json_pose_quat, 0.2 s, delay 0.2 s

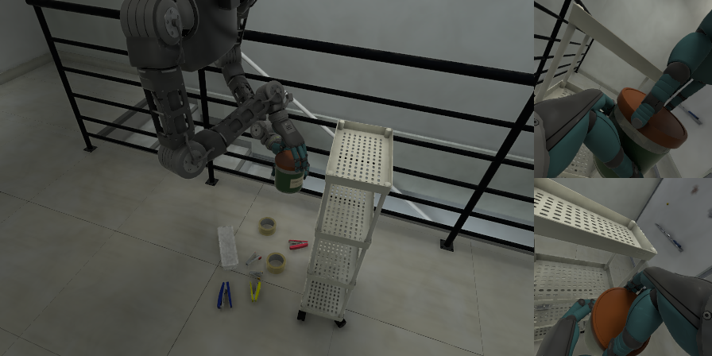R 317 2 790, 3 3 -100, 84 -54 1, 96, tips 14 -12 123, 21 105 124, 4 106 125, -13 102 122. L 316 3 721, 31 -89 -35, -95 -31 -4, 93, tips 14 12 123, 21 -98 126, 4 -95 125, -13 -95 122. Base. Camera 530 -891 1491, -24 72 -66, 94 34 3
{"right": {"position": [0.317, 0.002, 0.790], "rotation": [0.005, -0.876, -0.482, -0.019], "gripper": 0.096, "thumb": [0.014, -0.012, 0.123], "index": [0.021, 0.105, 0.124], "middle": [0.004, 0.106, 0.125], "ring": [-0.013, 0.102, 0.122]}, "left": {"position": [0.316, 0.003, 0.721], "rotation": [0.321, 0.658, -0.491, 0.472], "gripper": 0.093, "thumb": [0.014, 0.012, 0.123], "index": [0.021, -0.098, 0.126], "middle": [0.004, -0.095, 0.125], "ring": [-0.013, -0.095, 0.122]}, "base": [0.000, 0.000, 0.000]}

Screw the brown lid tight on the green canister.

{"right": {"position": [0.316, 0.002, 0.790], "rotation": [0.007, -0.875, -0.485, -0.017], "gripper": 0.087, "thumb": [0.012, 0.032, 0.124], "index": [0.018, 0.079, 0.128], "middle": [0.006, 0.089, 0.126], "ring": [-0.011, 0.092, 0.124]}, "left": {"position": [0.316, 0.002, 0.721], "rotation": [0.322, 0.658, -0.491, 0.471], "gripper": 0.096, "thumb": [0.015, 0.021, 0.118], "index": [0.021, -0.108, 0.123], "middle": [0.004, -0.110, 0.123], "ring": [-0.013, -0.109, 0.120]}}
